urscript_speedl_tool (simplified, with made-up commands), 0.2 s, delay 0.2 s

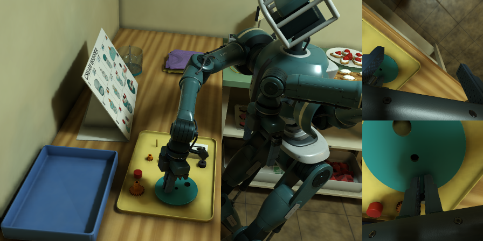R 14 859 866, -16 98 -8, 43 0 -90, 8. L 259 668 841, 0 100 0, 40 0 -92, 110. Base. Camera 1758, 4 57 82, 100 -7 0

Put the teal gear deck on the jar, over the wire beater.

right: speedl(in_tool([-0.011, -0.001, -0.059, 0.00, 0.00, 0.00]), a=5)
right: rq_move(254)
left: speedl(in_tool([0.000, 0.000, 0.000, 0.00, 0.00, 0.00]), a=5)
left: rq_move(0)
set_base([0.000, 0.000, 0.00])
